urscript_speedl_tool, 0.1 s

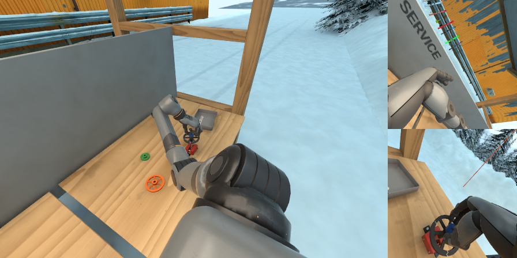R -10 562 624, -1 100 0, 100 1 -1, 31, tips 17 23 123, 26 70 124, 6 70 124, -13 40 66. L -577 78 -138, 18 -10 98, 93 -30 -20, 96, tips 17 13 122, 29 -106 123, 6 -107 125, -18 -107 121. Base. Head -62 41. Camera 706, 0 65 76, 100 0 0

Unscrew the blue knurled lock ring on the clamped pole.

speedl(in_tool([-0.006, 0.000, 0.000, 0.02, -0.01, 1.74]), a=5) # right
rq_move(176) # right
set_thumb([0.000, 0.000, 0.000]) # right
set_index([0.000, 0.000, 0.000]) # right
set_middle([0.000, 0.000, 0.000]) # right
set_ring([0.000, 0.000, 0.000]) # right
speedl(in_tool([0.000, 0.000, 0.000, 0.00, 0.00, 0.00]), a=5) # left
rq_move(0) # left
set_thumb([0.000, 0.000, 0.000]) # left
set_index([0.000, 0.000, 0.000]) # left
set_middle([0.000, 0.000, 0.000]) # left
set_ring([0.000, 0.000, 0.000]) # left
set_base([0.000, 0.000, 0.00])
set_head([0.00, 0.00])
